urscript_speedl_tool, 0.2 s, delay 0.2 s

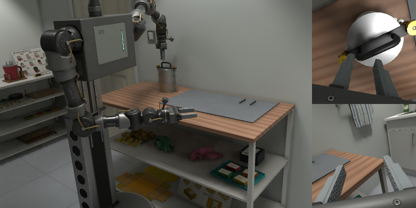R 144 506 1354, 100 0 7, 7 0 -100, 64. L 25 391 2243, 0 100 0, 23 0 -97, 33. Base. Camera 1438, -2 32 95, 100 7 0

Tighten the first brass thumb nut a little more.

speedl(in_tool([0.000, 0.000, 0.000, 0.00, 0.00, 0.00]), a=5) # right
rq_move(107) # right
speedl(in_tool([0.014, 0.057, 0.001, 0.00, 0.00, -1.79]), a=5) # left
rq_move(179) # left
set_base([0.000, 0.000, 0.00])
